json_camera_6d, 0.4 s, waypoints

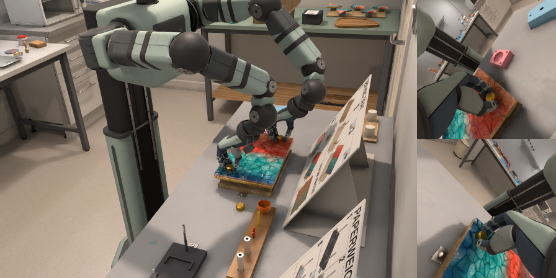R 60 78 1136, 6 86 50, -86 -21 47, 16, tips 13 25 104, 18 53 105, 3 53 105, -10 49 102. L 228 -7 1262, 5 87 50, 85 23 -48, 16, tips 13 -24 104, 19 -53 105, 4 -53 105, -10 -48 102. Base. Camera 700, -7 -87 -49
{"right": {"position": [0.060, 0.078, 1.136], "rotation": [-0.509, 0.458, -0.729, -0.859, -0.207, 0.469], "gripper": 0.016, "thumb": [0.013, 0.025, 0.104], "index": [0.018, 0.053, 0.105], "middle": [0.003, 0.053, 0.105], "ring": [-0.010, 0.049, 0.102]}, "left": {"position": [0.228, -0.007, 1.262], "rotation": [0.527, -0.448, 0.722, 0.848, 0.226, -0.479], "gripper": 0.016, "thumb": [0.013, -0.024, 0.104], "index": [0.019, -0.053, 0.105], "middle": [0.004, -0.053, 0.105], "ring": [-0.010, -0.048, 0.102]}, "base": [0.000, 0.000, 0.000]}

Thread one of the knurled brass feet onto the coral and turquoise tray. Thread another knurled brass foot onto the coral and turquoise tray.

{"right": {"position": [0.062, 0.076, 1.136], "rotation": [-0.497, 0.461, -0.736, -0.866, -0.203, 0.457], "gripper": 0.018, "thumb": [0.013, 0.024, 0.104], "index": [0.018, 0.055, 0.105], "middle": [0.003, 0.055, 0.105], "ring": [-0.010, 0.050, 0.102]}, "left": {"position": [0.228, -0.009, 1.261], "rotation": [0.508, -0.453, 0.733, 0.860, 0.216, -0.462], "gripper": 0.018, "thumb": [0.013, -0.023, 0.104], "index": [0.019, -0.054, 0.105], "middle": [0.003, -0.054, 0.105], "ring": [-0.010, -0.049, 0.102]}, "base": [0.000, 0.000, 0.000]}
